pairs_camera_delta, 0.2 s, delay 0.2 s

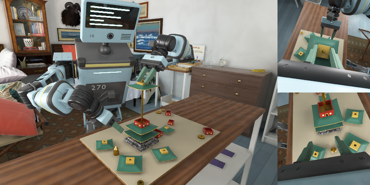R -99 143 734, 47 59 65, 68 23 -70, 65. L 19 -52 747, -51 84 -22, -67 -22 71, 36. Base. Camera 477, 2 -96 -29

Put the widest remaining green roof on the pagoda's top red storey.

R: position x=+0 y=+0 z=+0 | L: position x=-1 y=+76 z=+23 rotation rx=+0.0 ry=+0.0 rz=+0.1 grip=-7 | base forward=+0 left=+0 turn_left=+0.0
